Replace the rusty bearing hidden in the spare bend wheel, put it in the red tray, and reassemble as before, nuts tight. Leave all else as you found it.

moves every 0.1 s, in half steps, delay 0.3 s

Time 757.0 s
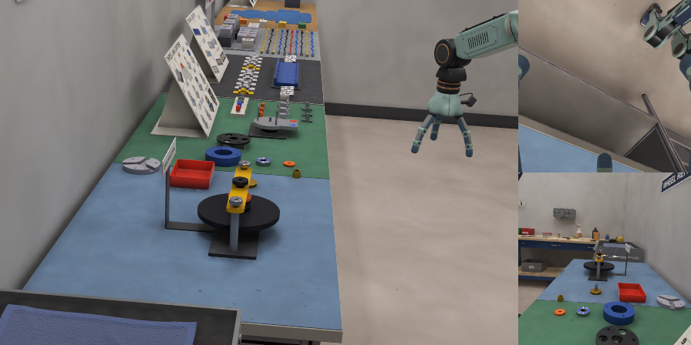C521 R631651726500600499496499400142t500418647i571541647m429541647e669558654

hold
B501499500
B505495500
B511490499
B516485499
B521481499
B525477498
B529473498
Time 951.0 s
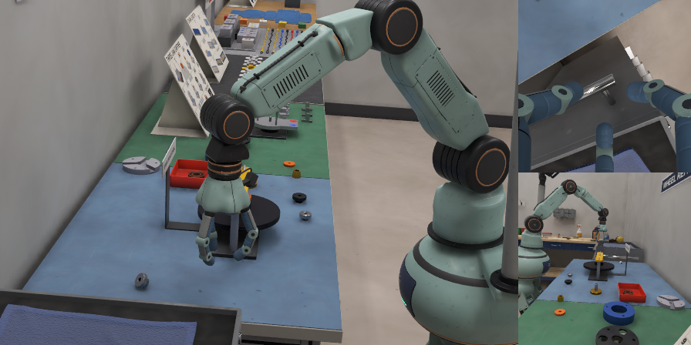C521 R492653556500600500539500408047t500469646i527516646m473515646e562551592

R467516528500592500500
R467516526500592500500
R467516526500592500500
R467516528500592502500
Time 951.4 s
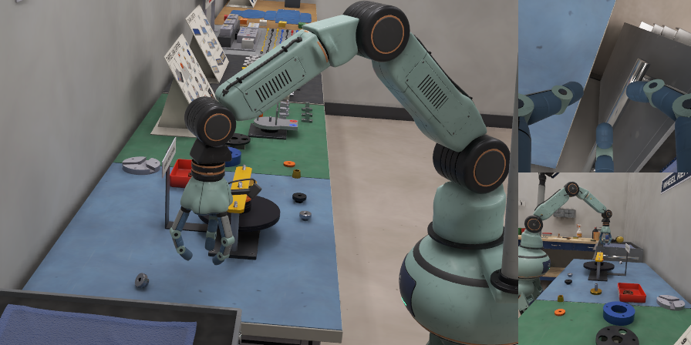C521 R485656562501600500470500405047t500469646i527516646m473516646e557555593

R465516528498592502500
R465516528498592500500
R467516526500592500500
R467516526500592500500
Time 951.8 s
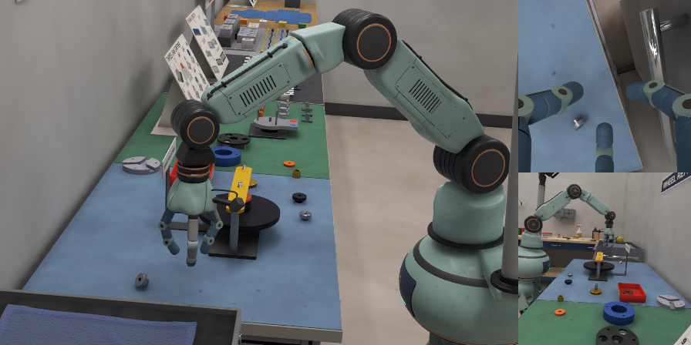C521 R478660568500600500416500446047t500469646i527516646m473516646e552559595

R467516526500592500500
R467518528500594500500
R467516528500592500500
R465516528500592502500
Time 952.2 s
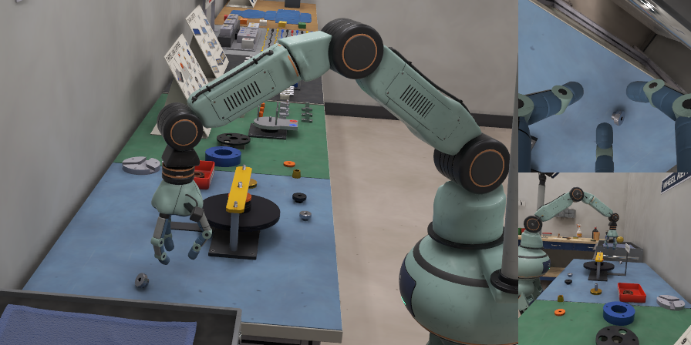C521 R470663574500600500401500512047t500469646i527516646m473516646e547564597

R465516528500592502500
R467518526498592500500
R467518526498592500500
R469518526500590500500
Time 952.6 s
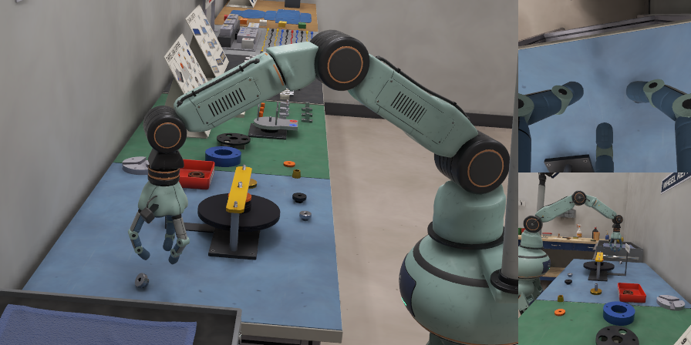C521 R463667580500600500432500573047t500469646i527516646m473516646e542570599

R469522526500592500500
R469526526500594502500
R472528523500592502500
R477530517500588500500
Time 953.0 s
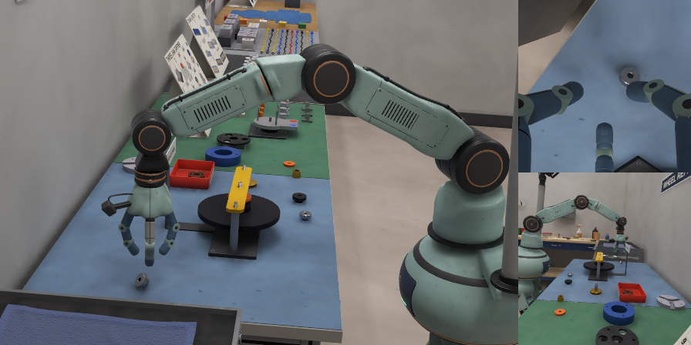C521 R456671586501600500494500600047t500469646i527516646m473516646e537578601

R486528511500570500500
R493524506500548502500
R498514502500524502500
hold
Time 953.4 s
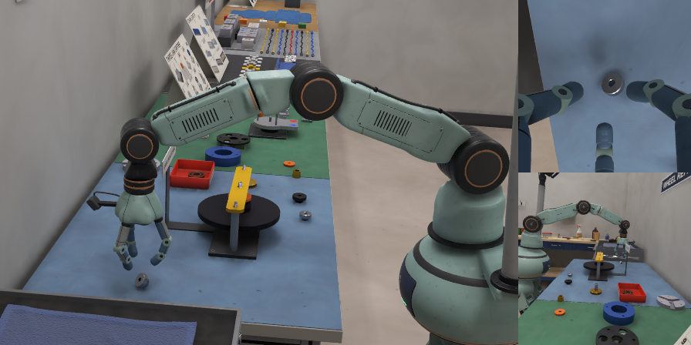C521 R451677590501600500557500582047t500469646i527516646m473516646e533587603

hold
R500500498500500500500
hold
R500504500500504500500
R498514502500512500500
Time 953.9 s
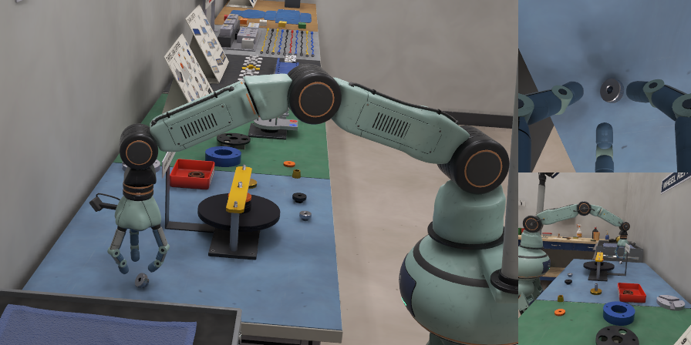C521 R450680591500600500569500572047t500469646i527516646m473516646e532589603

R498522502500518500500
R498524500500522500500
R498526500500516500500
R498528500500508500500
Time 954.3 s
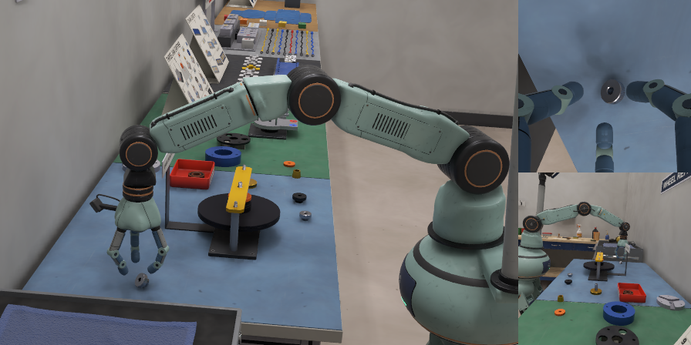C521 R450681591500600500572500569047t500469646i527516646m473516646e531590603

R498526500
R500522500
R500512500
hold
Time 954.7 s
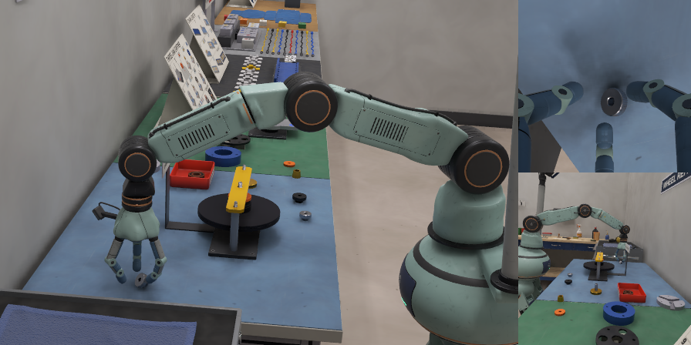C521 R450687591500600500580500560047t500469646i527516646m473516646e530593603

hold
R500500500t500506500i495497500m505497500
Rt500501500i499499500m501499500
Rt500504499i494496498m506497498
Rt500505500i496498500m504498500
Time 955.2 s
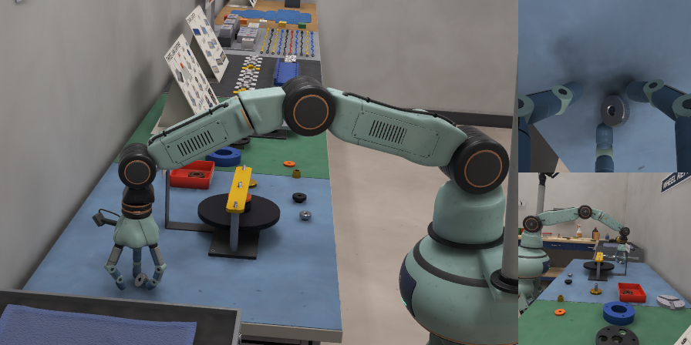C521 R450690591500600501580500560047t500469646i527516646m473516646e530595603

Rt500504501
Rt500503501i498499501m502499501
Rt500503500i496498500m499501500
Rt500503499i497498499m503498499
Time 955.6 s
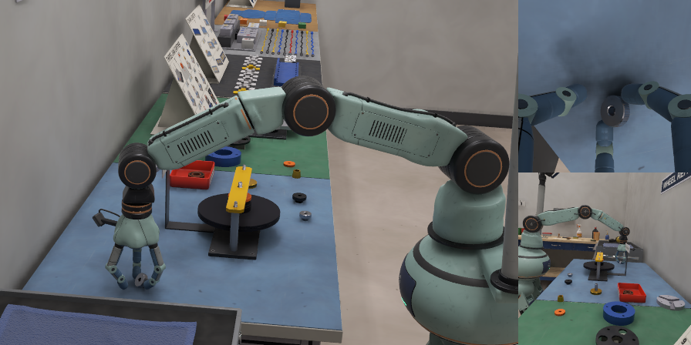C521 R450690591500600501580500560036t500474646i522513646m478513646e530595603

Rt500505498i493496497m508496497
Rt500507496i490495495m512494495
Rt500506497
Rm510496496
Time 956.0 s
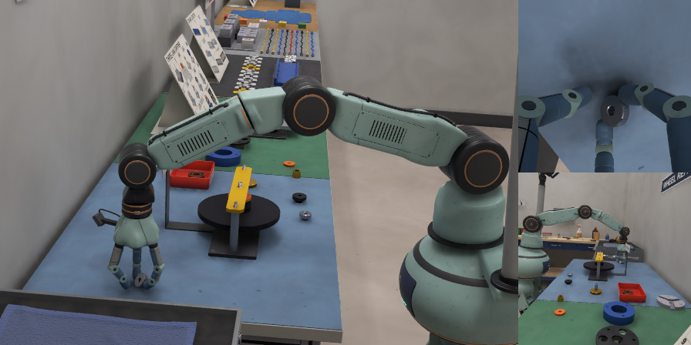C521 R450690591500600501580500560032t500478647i521512647m478513646e530595603

Rt500501500
hold
hold
hold
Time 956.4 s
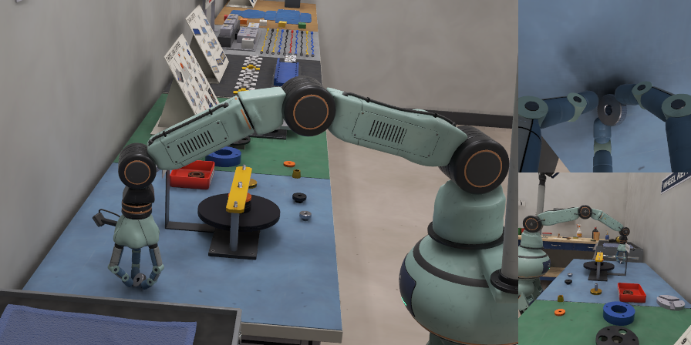C521 R450690591500600500580500560023t500485643i520508645m480509645e530595603

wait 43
R500492500
R500486500
R500482500
R502484500
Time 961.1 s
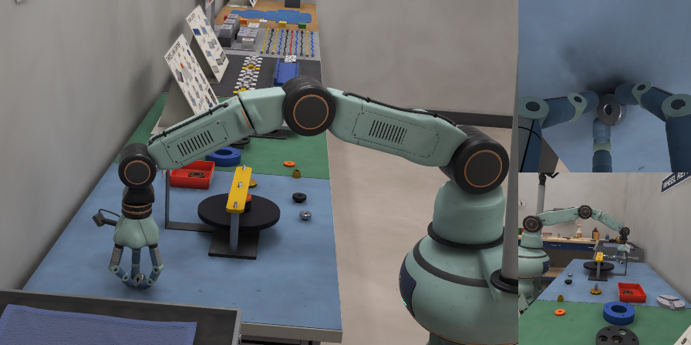C521 R450690591500600500580500560023t500485643i520508645m480508645e530595603

R500490500
R500496500
hold
hold
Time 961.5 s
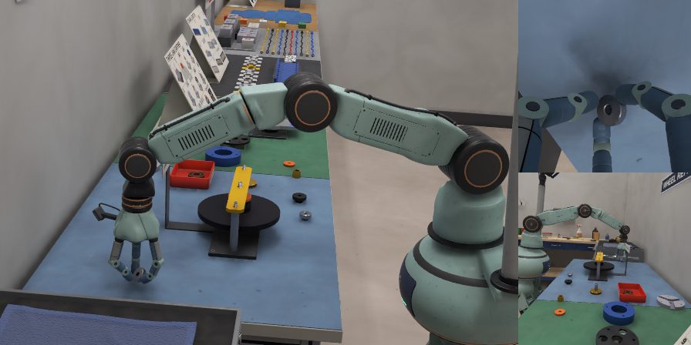C521 R450686591500600500580500560023t500485643i520508645m480508645e530593603

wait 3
R502500498
hold
R500500500
hold
hold
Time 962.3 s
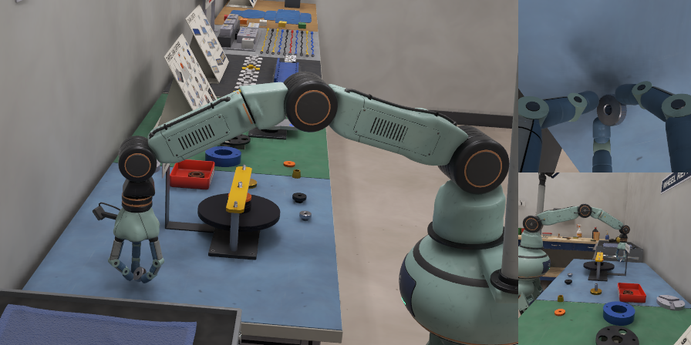C521 R450686591500600500580500560023t500485643i520508645m480508645e530593603

R502498500492500510500
R504498499484500520500
R506496501481502525500
R506498501481502527500
R506498501481502527500
R506496501481502525500
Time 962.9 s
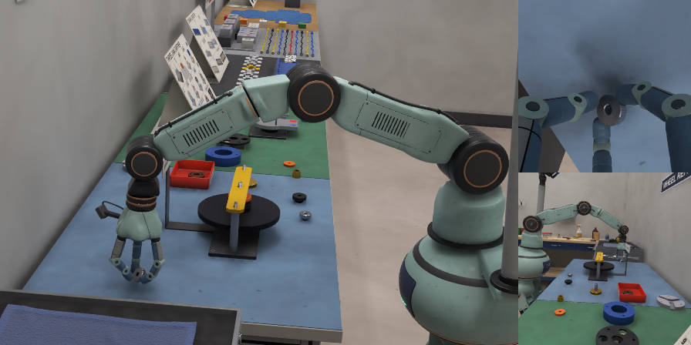C521 R450686591493600495580509560023t500485643i520508645m480508645e532586605

R506498501481502525500
R506498501481502525500i491498497
R506500501481502525500
R504498499483500522500
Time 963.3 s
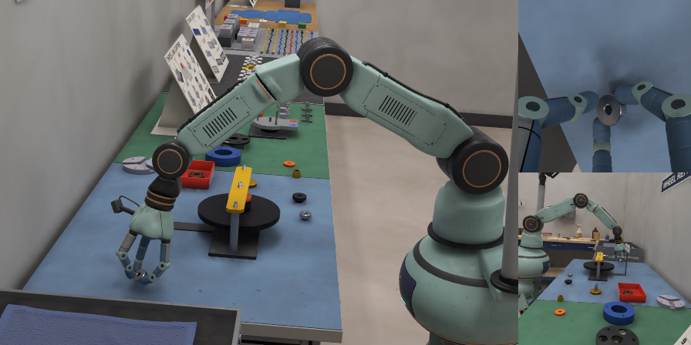C521 R451686590474595482577532556023t500485643i520508645m480508645e538575609

R504500501485500522500
R504500499485502522500
R504500499483502522500
R504500499481502525500
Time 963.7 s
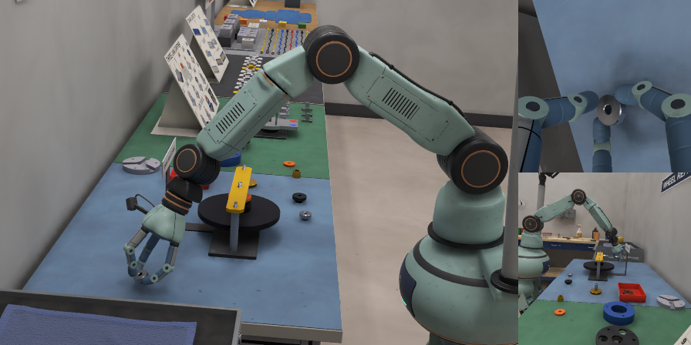C521 R452685590457585470570552549023t500485643i520508645m480508645e540570612

R502504502486502522500
R498514502
R498516500
hold
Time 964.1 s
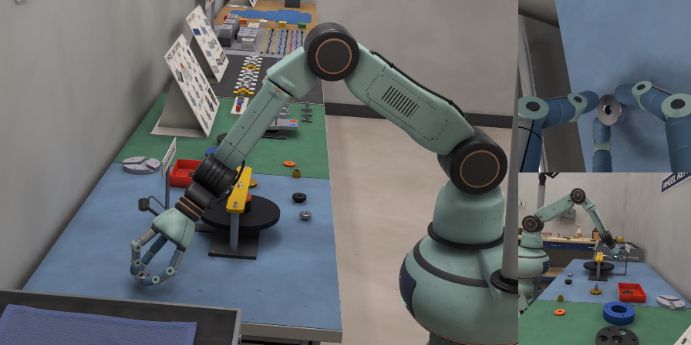C521 R452685589443572461560569540023t500485643i520508645m480508645e540570615

R500500500498500500500
hold
hold
hold
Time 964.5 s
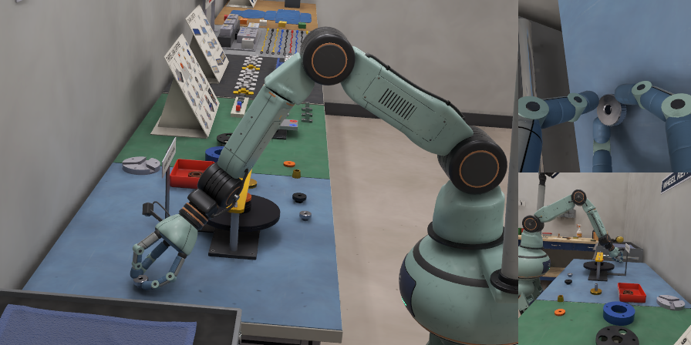C521 R452687590440569460557573539023t500485643i520508645m480508645e539572616

R500502500
R500504500
R500504500
R500504500
R500504500
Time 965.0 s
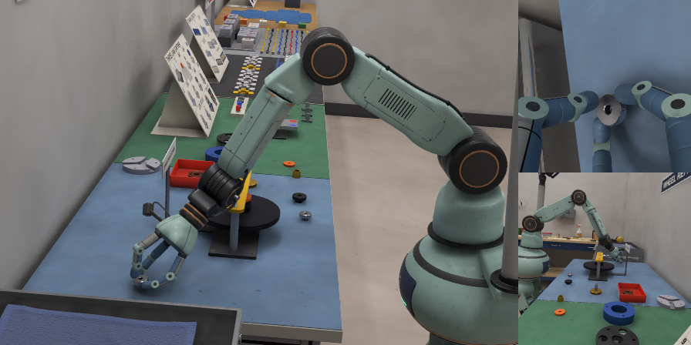C521 R452687590440568459557573538023t500485643i520508645m480508645e539572616

R500504500
R500504500
R500504500
hold
